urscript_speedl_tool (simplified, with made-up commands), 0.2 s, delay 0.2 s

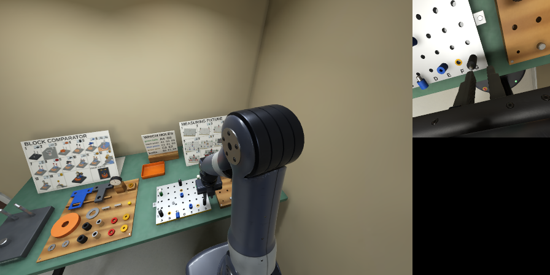R 11 632 351, -1 100 -1, 97 1 25, 22. Base. Camera 706, 0 61 79, 100 0 0

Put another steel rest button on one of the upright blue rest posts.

speedl(in_tool([-0.010, 0.222, 0.049, 0.00, 0.00, 0.00]), a=5)
rq_move(205)
set_base([0.000, 0.000, 0.00])
